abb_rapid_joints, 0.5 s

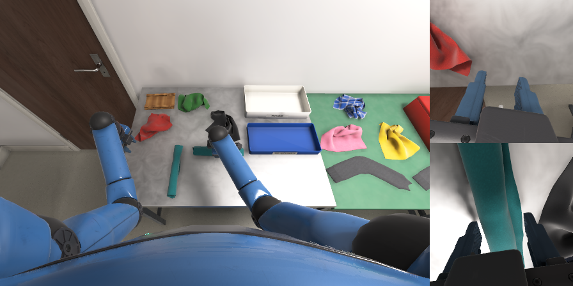R joints -27 15 77 -7 -80 -61, 534 -14 37, 24 -1 -97, 97 -3 24, 58. L joints 23 14 93 4 -99 -130, 516 382 111, 15 -1 -99, -94 32 -14, 40. Torso joints 806. Base. Head 0 60. Camera 97 0 865, 50 0 -87, 0 -100 0
T_ROB_R: MoveAbsJ [-26.9,15.0,77.0,-6.7,-79.7,-61.2], vmax, fine, tool0;
T_ROB_R: g_MoveTo 57.6;
T_ROB_L: MoveAbsJ [22.5,13.7,92.9,3.6,-98.9,-130.3], vmax, fine, tool0;
T_ROB_L: g_MoveTo 40.0;
Set_torso [806.0];
Set_base [0.0,0.0,0.0];
Set_head [-0.1,60.2];

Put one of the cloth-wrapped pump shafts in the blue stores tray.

T_ROB_R: MoveAbsJ [-27.0,15.1,74.1,-7.2,-76.1,-60.6], vmax, fine, tool0;
T_ROB_R: g_MoveTo 50.6;
T_ROB_L: MoveAbsJ [22.5,13.8,92.8,3.6,-98.9,-130.3], vmax, fine, tool0;
Set_base [0.1,0.0,0.0];
